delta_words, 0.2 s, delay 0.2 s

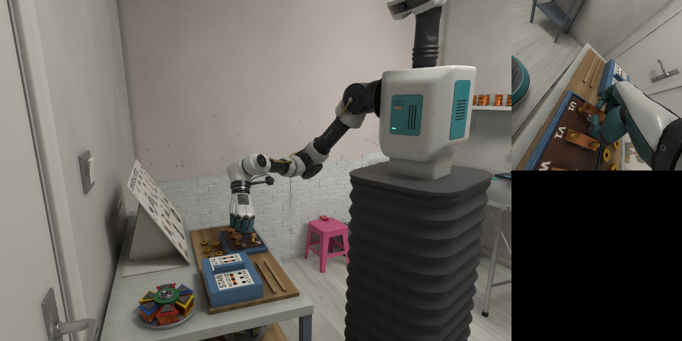R -46 435 940, -12 99 -4, 21 -2 -98, 5, tips 17 32 107, 18 59 107, 7 44 67, -10 42 59, -22 41 54. Base. Camera 493, -1 23 97, 100 3 0

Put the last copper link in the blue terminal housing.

R right 1 down 5 tipaway 0 close 2t500501498i500498499m500500500r500500500l500500500 B500500500
